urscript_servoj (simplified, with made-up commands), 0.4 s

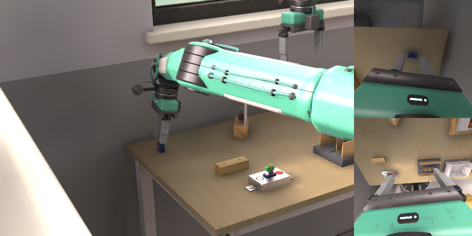R joints 108 24 -89 93 -74 98 -110, 572 -57 276, 0 0 -100, 0 -100 0, 110. L joints 93 14 -117 40 102 -78 -80, 817 251 46, 4 17 -98, 97 -25 -1, 43. Torso joints 511. Camera -369 907 597, 80 -48 -34, -53 -85 -5
right: servoj([1.8764, 0.4220, -1.5458, 1.6287, -1.2848, 1.7020, -1.9124])
right: rq_move(0)
left: servoj([1.6308, 0.2489, -2.0450, 0.6906, 1.7886, -1.3597, -1.4002])
left: rq_move(156)
set_torso([0.511])

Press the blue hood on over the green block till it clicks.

left: servoj([1.5971, 0.2442, -2.0385, 0.6773, 1.7724, -1.3360, -1.4017])
